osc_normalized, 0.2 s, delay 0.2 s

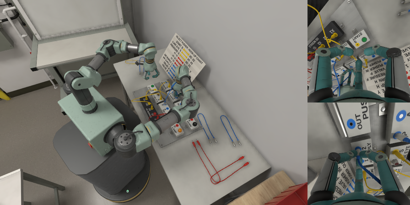R 597 -79 66, 0 3 -100, -46 89 2, 7, tips 0 -12 145, 8 6 144, -10 7 145. L 519 125 160, 0 0 -100, 42 91 0, 29, tips 0 22 133, 19 -11 133, -20 -11 133. Base. Camera -60 -489 1044, 41 40 -82, 71 -71 0

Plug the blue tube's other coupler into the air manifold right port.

[0.003, -0.003, -0.001, 0.000, 0.000, 0.000, 0.70, 0.000, 0.013, -0.013, -0.019, -0.006, -0.019, 0.019, -0.006, -0.019, 0.000, 0.000, 0.000, 0.000, 0.000, 0.000, 0.60, 0.000, 0.000, 0.000, 0.000, 0.000, 0.000, 0.000, 0.000, 0.000, 0.000, 0.000, 0.000]
